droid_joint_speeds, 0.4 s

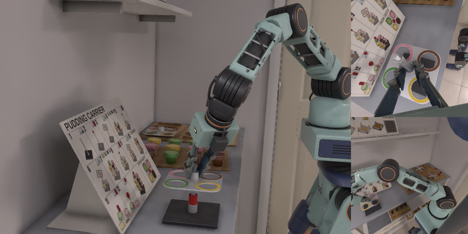R joints -50 55 15 67 -42 82 135, 444 404 130, 29 -47 -83, -86 -51 -1, 23. Torso joints 406. Base. Camera 368 1407 474, 13 -97 -20, -99 -14 3

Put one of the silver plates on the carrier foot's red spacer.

[-0.02, 0.12, -0.04, 0.00, -0.01, -0.11, 0.06, 0.91, 0.000, 0.000, 0.000, 0.000]
